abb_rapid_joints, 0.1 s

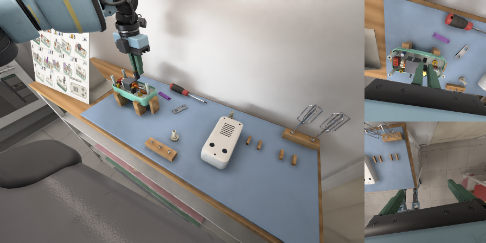R joints 153 62 -91 103 -64 115 -133, 417 -350 297, -1 0 -100, 0 -100 0, 110. L joints 144 50 -113 77 -73 92 16, 570 395 161, 0 0 -100, -13 -99 0, 11. Torso joints 404. Base. Head 25 48. Camera 186 33 427, 61 28 -74, 42 -91 0
T_ROB_R: MoveAbsJ [153.1,61.9,-91.2,103.3,-64.3,115.3,-132.8], vmax, fine, tool0;
T_ROB_R: g_MoveTo 110.0;
T_ROB_L: MoveAbsJ [143.5,50.5,-112.7,77.0,-73.5,92.4,16.2], vmax, fine, tool0;
T_ROB_L: g_MoveTo 11.2;
Set_torso [403.6];
Set_base [0.0,0.0,0.0];
Set_head [25.0,48.0];

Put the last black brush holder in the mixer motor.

T_ROB_R: MoveAbsJ [153.1,61.9,-91.2,103.3,-64.3,115.3,-132.9], vmax, fine, tool0;
T_ROB_L: MoveAbsJ [141.9,50.6,-112.8,77.5,-74.4,90.3,17.0], vmax, fine, tool0;
T_ROB_L: g_MoveTo 8.4;
Set_base [0.1,0.0,0.0];
Set_head [24.9,48.0];
